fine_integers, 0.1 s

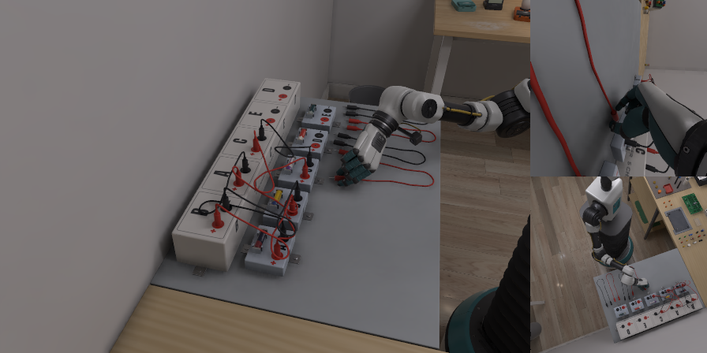R 584 -312 833, 65 -27 -70, 39 92 0, 13, tips 14 27 125, 15 66 126, 7 44 75, -10 40 66, -21 39 60. Base. Camera 1049 501 1576, -24 -74 -63, -95 33 -2
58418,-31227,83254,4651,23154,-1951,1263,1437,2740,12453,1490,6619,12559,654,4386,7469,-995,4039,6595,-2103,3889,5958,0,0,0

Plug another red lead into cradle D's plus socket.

58414,-31239,82971,4647,23209,-1973,494,1531,3291,12448,1590,6019,12559,649,4385,7477,-999,4049,6599,-2074,3881,5957,-17,-11,-4
